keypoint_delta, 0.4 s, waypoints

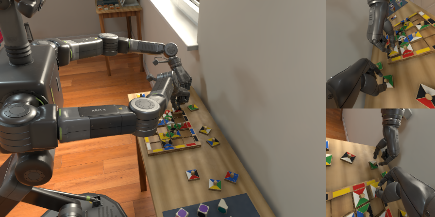R 57 723 1018, 0 100 0, 56 0 83, 1, tips 15 36 124, 16 59 125, 7 45 64, -10 42 58, -22 41 52. L 78 730 1137, 0 100 0, -58 0 82, 11, tips 15 -29 125, 15 -65 126, 6 -44 74, -10 -40 66, -21 -39 59. Base. Camera 781, -1 58 81, 100 1 0

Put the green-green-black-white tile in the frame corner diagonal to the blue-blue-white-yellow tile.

R500499498503501505498501497t501506498i501494498m500500500r500500500l501499501 L500500497498499504503499497t500500500i500500500m500500500r500500500l500500499 B500500500
